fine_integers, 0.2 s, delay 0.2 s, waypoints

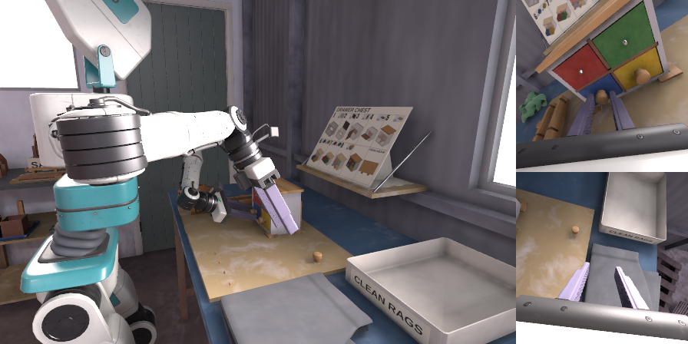R 451 -363 182, 45 -14 -88, 0 -99 15, 55. L 521 62 53, 91 18 -38, -1 -90 -44, 33. Base. Camera 167 -932 448, 35 91 -22, 93 -36 0
45090,-36302,18231,29101,537,6944,5450,52090,6215,5256,-23098,3504,-14690,3253,0,0,0

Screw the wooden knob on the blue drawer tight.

45060,-36288,18229,29093,536,6937,5450,52070,6248,5176,-29741,-4625,-18850,3253,-9,1,0
